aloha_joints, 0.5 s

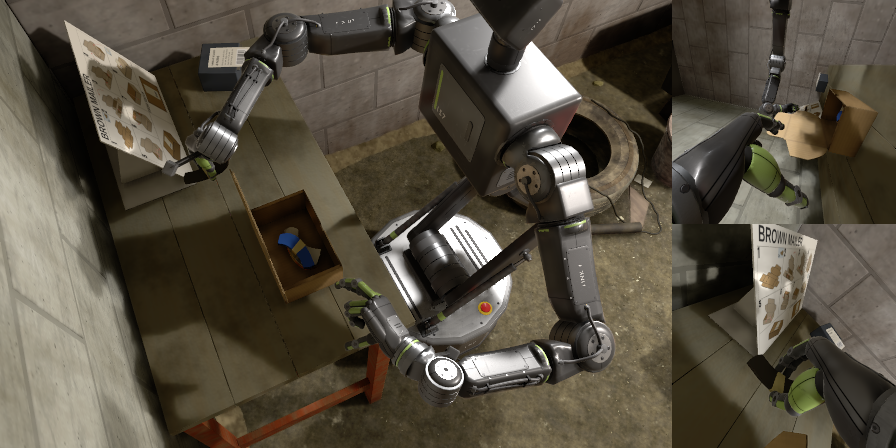R joints 91 20 -94 65 61 -108 120, 593 -222 954, 1 -1 -100, 17 -99 1, 27, tips 15 22 125, 24 64 126, 7 63 125, -10 43 56, -22 42 51. L joints 15 59 -6 99 134 -62 -111, 459 255 993, 62 -55 -56, 27 82 -50, 96, tips 15 12 123, 24 -106 124, 6 -106 125, -10 -40 67, -22 -39 60. Torso joints 395. Base. Camera 607 585 1995, -19 -45 -87, -91 42 -2
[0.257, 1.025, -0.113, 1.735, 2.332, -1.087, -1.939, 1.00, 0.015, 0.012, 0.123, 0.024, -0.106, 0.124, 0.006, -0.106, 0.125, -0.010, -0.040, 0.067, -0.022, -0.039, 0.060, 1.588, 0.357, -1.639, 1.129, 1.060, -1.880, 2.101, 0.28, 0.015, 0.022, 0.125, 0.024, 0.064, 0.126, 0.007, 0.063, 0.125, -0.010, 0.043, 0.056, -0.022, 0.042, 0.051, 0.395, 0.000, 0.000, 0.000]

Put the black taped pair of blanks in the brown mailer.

[0.246, 1.030, -0.104, 1.744, 2.336, -1.085, -1.940, 1.00, 0.015, 0.012, 0.123, 0.024, -0.105, 0.124, 0.006, -0.106, 0.125, -0.010, -0.040, 0.066, -0.021, -0.039, 0.059, 1.590, 0.364, -1.637, 1.145, 1.061, -1.887, 2.109, 0.13, 0.017, 0.037, 0.122, 0.023, 0.057, 0.124, 0.006, 0.058, 0.124, -0.010, 0.043, 0.055, -0.021, 0.042, 0.051, 0.395, 0.003, 0.000, 0.000]
